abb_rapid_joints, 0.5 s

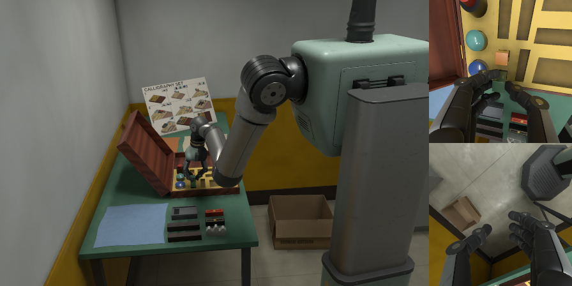R joints 86 47 -110 106 -68 -9 8, 470 -247 157, 0 0 -100, -77 64 0, 30, tips 0 -25 145, 23 23 147, 0 23 146, -23 23 146. L joints 16 13 -7 83 41 -99 44, 548 375 86, 3 16 -99, -15 -98 -16, 17, tips 0 15 144, 23 -9 145, 0 -19 148, -23 -6 144. Torso joints 890. Base. Camera -769 545 858, 89 -18 -42, -22 -98 -4
T_ROB_R: MoveAbsJ [85.8,46.8,-109.9,106.5,-68.4,-9.1,8.5], vmax, fine, tool0;
T_ROB_R: g_MoveTo 30.3;
T_ROB_R: Set_thumb [0.0,-24.9,145.0];
T_ROB_R: Set_index [23.0,22.7,146.7];
T_ROB_R: Set_middle [0.0,23.1,146.5];
T_ROB_R: Set_ring [-23.0,22.7,146.5];
T_ROB_L: MoveAbsJ [16.2,13.4,-7.0,83.2,41.1,-98.7,43.7], vmax, fine, tool0;
T_ROB_L: g_MoveTo 16.8;
T_ROB_L: Set_thumb [0.0,15.2,144.5];
T_ROB_L: Set_index [23.0,-9.4,144.5];
T_ROB_L: Set_middle [0.0,-19.3,147.6];
T_ROB_L: Set_ring [-23.0,-6.1,144.0];
Set_torso [889.8];
Set_base [0.0,0.0,0.0];

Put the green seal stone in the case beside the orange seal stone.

T_ROB_R: g_MoveTo 30.1;
T_ROB_R: Set_thumb [0.0,-24.7,145.0];
T_ROB_R: Set_index [23.0,23.2,146.2];
T_ROB_R: Set_middle [0.0,23.0,146.5];
T_ROB_R: Set_ring [-23.0,22.0,145.7];
T_ROB_L: MoveAbsJ [15.9,12.6,-6.2,82.0,41.0,-97.1,43.2], vmax, fine, tool0;
T_ROB_L: g_MoveTo 2.1;
T_ROB_L: Set_thumb [0.0,6.5,140.9];
T_ROB_L: Set_index [23.0,-9.3,144.5];
T_ROB_L: Set_middle [0.0,-3.7,141.9];
T_ROB_L: Set_ring [-23.0,-7.1,144.0];
